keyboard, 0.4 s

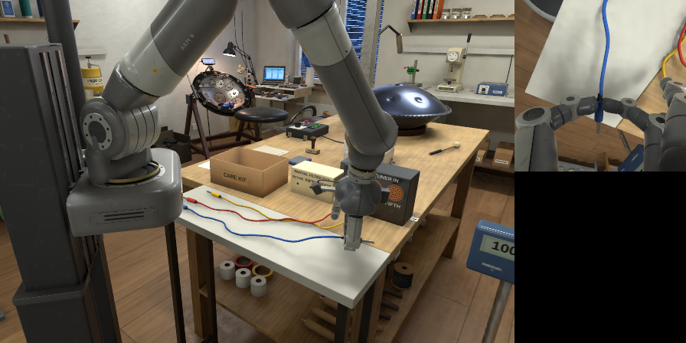R 218 460 731, -3 99 16, 18 -15 97, 5, tips 0 -16 157, 30 97 175, 0 12 159, -30 108 170. Base. Camera 522, 0 36 93, 100 0 0

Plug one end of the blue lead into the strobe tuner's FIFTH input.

> d60 r1 w61 i5 q22 x5 index 0 -3 1
